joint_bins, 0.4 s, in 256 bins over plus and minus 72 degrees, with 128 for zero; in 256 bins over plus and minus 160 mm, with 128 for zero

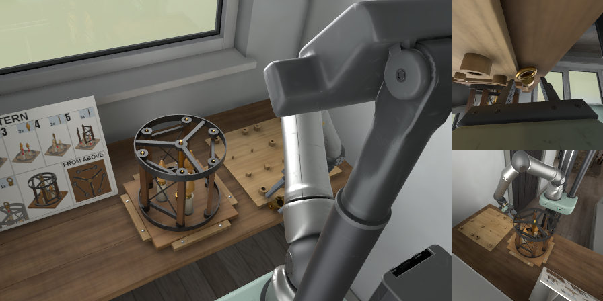R joints 24 63 -33 102 57 85 -12, 373 -209 787, 3 78 -63, -99 -7 -14, 53. Torso joints 520. Camera -203 416 1719, 60 -44 -67, -51 -85 10

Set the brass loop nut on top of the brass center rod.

128 128 128 128 128 128 128 30 128
